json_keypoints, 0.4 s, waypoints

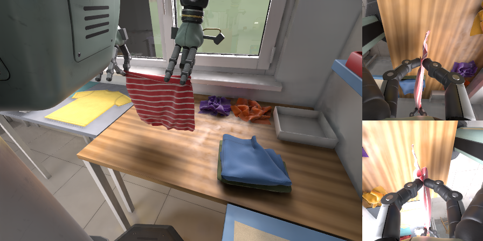R 354 -221 294, -9 13 -99, -95 28 12, 0, tips 0 -8 144, 23 103 129, 0 9 146, -23 102 129. L 419 6 293, -3 -10 -99, 96 -29 0, 0, tips 0 8 144, 23 -102 129, 0 -9 146, -23 -103 129. Base. Camera -160 -244 482, 81 8 -58, 6 -100 -5
{"right": {"points": [365.2, -237.0, 412.1, 363.9, -223.9, 292.4, 344.8, -218.4, 294.9], "thumb": [0.0, -8.2, 144.3], "index": [23.0, 103.1, 128.5], "middle": [0.0, 9.3, 145.8], "ring": [-23.0, 102.3, 129.5]}, "left": {"points": [422.7, 17.9, 412.1, 429.0, 3.1, 292.7, 409.8, 9.0, 292.7], "thumb": [0.0, 8.4, 144.1], "index": [23.0, -102.3, 129.4], "middle": [0.0, -8.9, 145.6], "ring": [-23.0, -102.6, 129.1]}, "base": [0.0, 0.0, 0.000]}

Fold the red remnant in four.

{"right": {"points": [365.0, -237.4, 411.7, 363.9, -224.4, 292.0, 344.8, -218.9, 294.4], "thumb": [0.0, -4.1, 142.7], "index": [23.0, 103.1, 128.6], "middle": [0.0, 3.2, 143.4], "ring": [-23.0, 102.5, 129.6]}, "left": {"points": [423.1, 18.3, 411.6, 429.4, 3.5, 292.3, 410.3, 9.3, 292.2], "thumb": [0.0, 4.9, 142.8], "index": [23.0, -101.9, 130.0], "middle": [0.0, -2.0, 142.7], "ring": [-23.0, -102.9, 128.8]}, "base": [0.0, 0.0, 0.001]}
